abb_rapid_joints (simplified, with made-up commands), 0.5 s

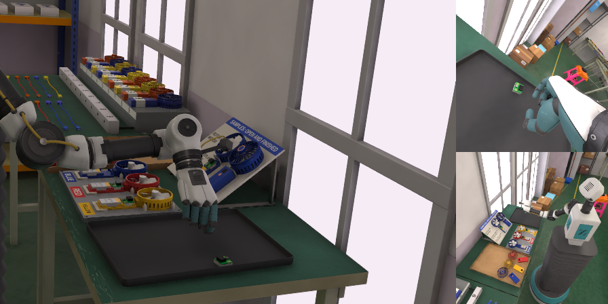R joints 23 28 70 -11 -93 87, 439 -563 63, 0 0 -100, -15 -99 0, 15, tips 17 26 107, 17 68 108, 6 43 74, -10 40 66, -21 39 60. Torso joints 454. Base. Camera -319 -1690 645, 56 78 -28, 82 -56 9
MoveAbsJ [23.3,28.5,69.6,-11.4,-93.4,86.5], v10, fine, tool0;
g_MoveTo 14.9;
Set_thumb [16.9,25.8,106.7];
Set_index [17.3,68.1,108.0];
Set_middle [6.4,43.3,74.4];
Set_ring [-9.6,40.4,66.2];
Set_little [-21.5,39.2,59.9];
Set_torso [453.8];
Set_base [0.0,0.0,0.0];

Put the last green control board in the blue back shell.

MoveAbsJ [23.2,28.5,69.8,-11.5,-93.5,86.5], v150, fine, tool0;
g_MoveTo 14.8;
Set_thumb [17.0,25.8,106.2];
Set_index [16.6,67.6,108.2];
Set_middle [5.6,43.3,74.0];
Set_ring [-9.6,40.5,66.3];
Set_little [-21.3,39.2,59.9];
Set_base [2.3,-43.1,-0.9];
